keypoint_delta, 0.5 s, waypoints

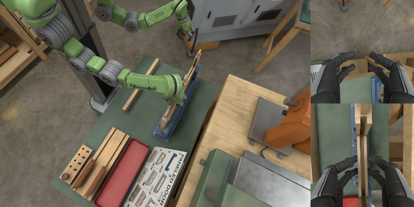R 117 753 376, 21 95 24, 88 -7 -47, 15, tips 18 -15 145, 18 16 145, -18 15 145, -18 -16 145. L 225 803 886, 35 93 10, 82 -25 -51, 34, tips 18 25 147, 18 -25 146, -18 -25 146, -18 25 146. Base. Camera 972, 1 91 42, 100 -1 0

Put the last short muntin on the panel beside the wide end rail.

R500526500513499492487501506t500531481i500457470m500458473r500543470 L500500500496501503504499498t500500500i500500500m500499500r500499499 B500500500
